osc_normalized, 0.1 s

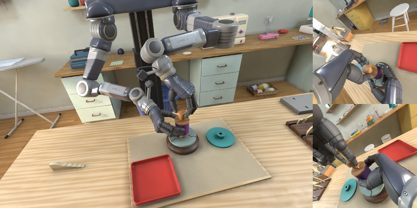R 529 27 104, 37 86 -34, 92 -40 0, 46, tips 16 17 124, 24 77 125, 7 78 125, -10 43 56, -22 41 51. L 531 30 174, 0 0 -100, -71 -71 0, 29, tips 15 -24 124, 24 -68 125, 5 -68 125, -10 -42 56, -22 -42 51. Base. Camera 979 -119 542, -82 11 -57, 20 97 -11

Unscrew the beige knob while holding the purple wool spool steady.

[0.000, 0.000, 0.000, 0.000, 0.000, 0.000, 0.36, 0.000, 0.000, 0.000, 0.000, 0.000, 0.000, 0.000, 0.000, 0.000, 0.000, 0.000, 0.000, 0.000, 0.000, 0.000, 0.000, -0.005, 0.006, 0.000, -0.004, -0.213, 0.28, 0.000, 0.006, 0.000, 0.001, -0.012, 0.000, 0.000, -0.011, 0.000, 0.000, 0.000, 0.000, 0.000, 0.000, 0.000, 0.000, 0.000, 0.000]
